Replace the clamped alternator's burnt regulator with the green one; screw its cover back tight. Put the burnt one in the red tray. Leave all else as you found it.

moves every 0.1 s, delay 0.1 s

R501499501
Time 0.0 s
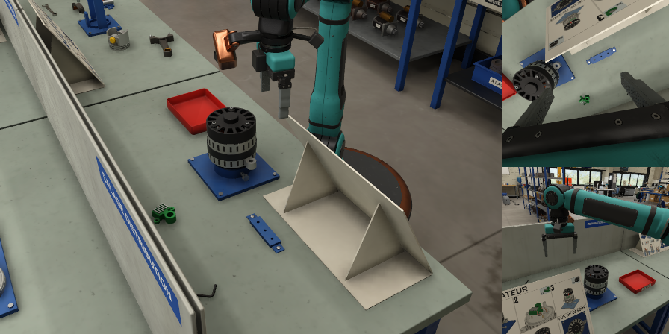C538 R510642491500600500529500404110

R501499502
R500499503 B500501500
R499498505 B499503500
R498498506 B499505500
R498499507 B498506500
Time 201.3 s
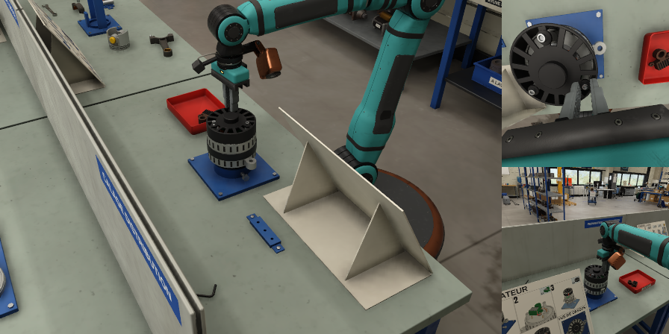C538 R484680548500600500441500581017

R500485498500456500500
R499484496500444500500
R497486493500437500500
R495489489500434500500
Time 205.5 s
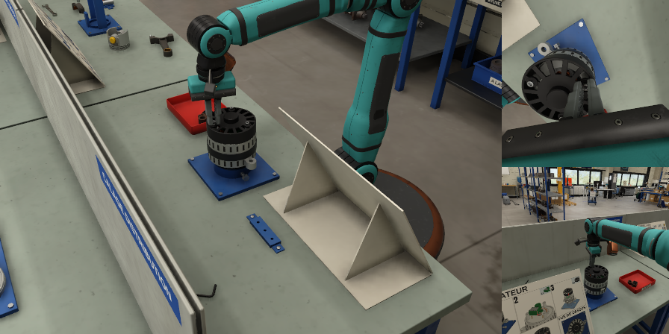C538 R473679529500600500401500484009

R501499501500568500500
R501499501500561500500
R501499501500541499500
hold
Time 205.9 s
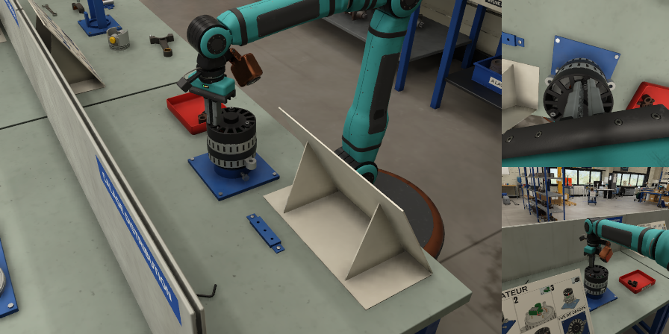C538 R473679529500600500421500561009

hold
R501499501500501500500
hold
hold
hold
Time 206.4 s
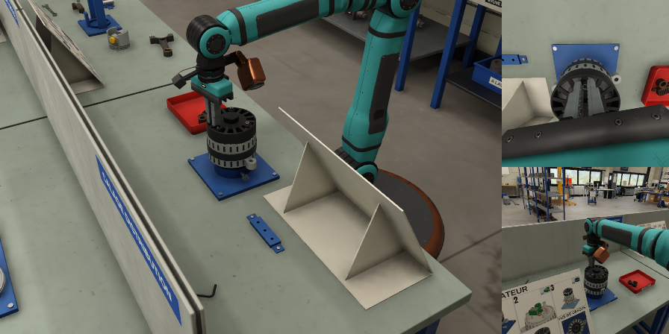C538 R473679529500600500433500574009

R501499501500477500510
R501499501500455500508
R501499500500438500500
R501499500500434500500
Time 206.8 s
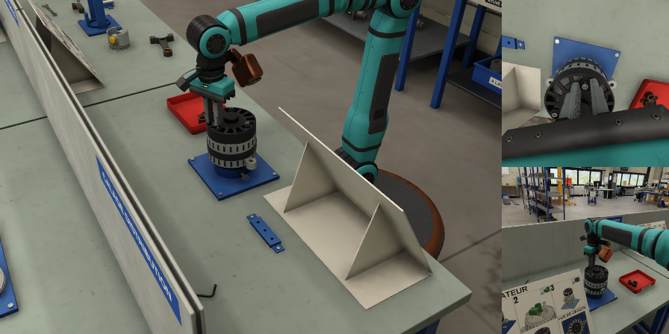C538 R473679529501600500413500550017

R501499500500433500500
R501498501500433500500
R501498501500433500500
R501499500499434500500
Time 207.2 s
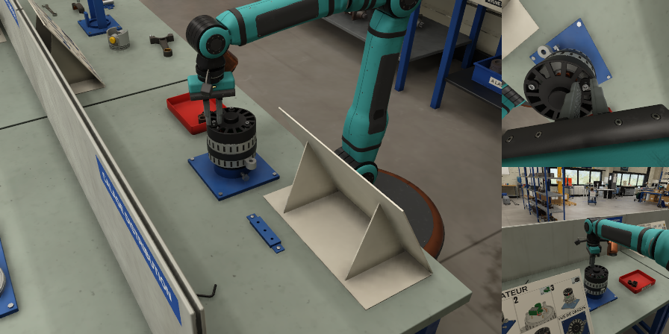C538 R473679529501600500404501472017

R501499500499434501500
R501499500499434501500
R501499501500433501500
R501499501500433500500
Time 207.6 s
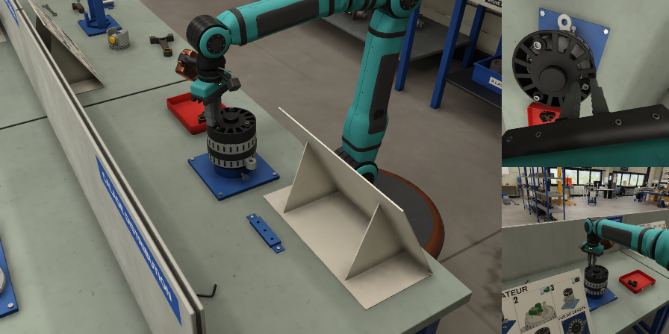C538 R473679529500600500454500411017

R500499501500433500500
R500499500499434500500
R501499500499434500500
R501499500499434500500
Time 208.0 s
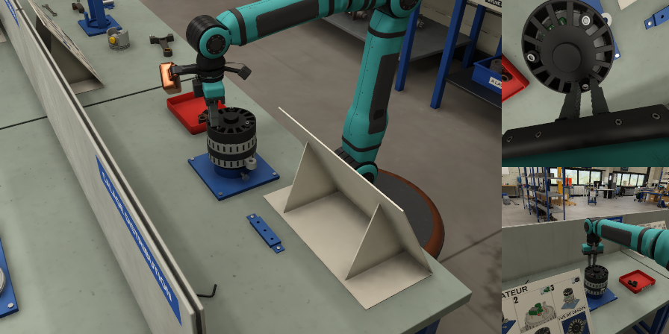C538 R473679529500600501532500405017

R501499501499433501500
R501499501499433501500
R501499501499433500500
R501499501500434500500
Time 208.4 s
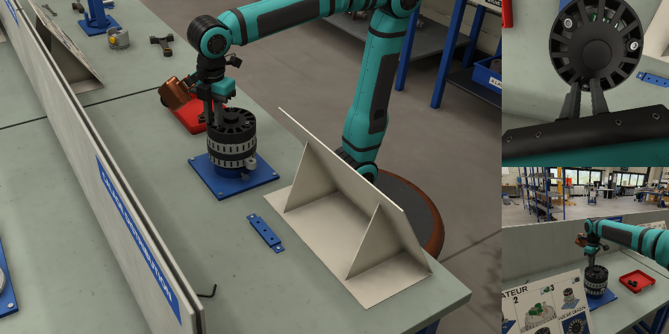C538 R473679529499600500591501458017

R501499500500434500500
R501499500500434500500
R501498500500433500500
R500499501500433500500
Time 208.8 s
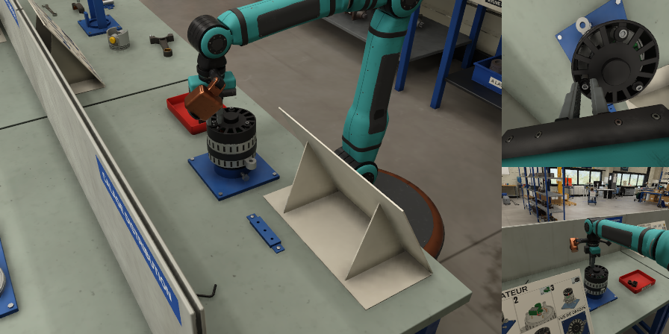C538 R473679529499600500593501536017

R501499501500433500500
R501499501500434499500
R501499500500434499500
R501499500500434499500
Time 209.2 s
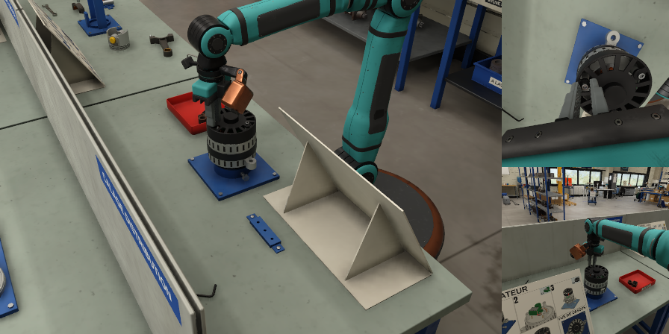C538 R473679529500600500539500592017

R501499500500443500500
R501499501500464500500
R501499501500495500483
R500499501500528500500
